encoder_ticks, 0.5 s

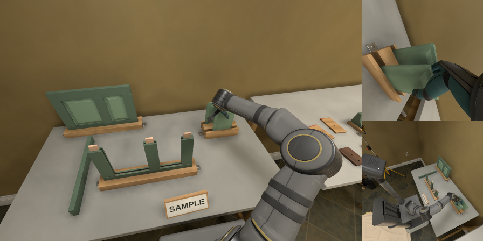R joints 62 45 70 93 90 -50 -151, 589 -178 147, 0 -50 -87, 100 0 0, 27, tips 13 20 105, 18 59 105, 4 59 106. Torso joints 462. Base. Camera 28 138 662, 73 -13 -67, -18 -98 0
2751,2563,2849,3109,3067,1474,332,27,13,20,105,18,59,105,4,59,106,462,0,0,2048

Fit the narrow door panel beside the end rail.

2750,2563,2849,3108,3067,1475,332,13,13,27,105,18,51,105,4,51,106,462,0,0,2048
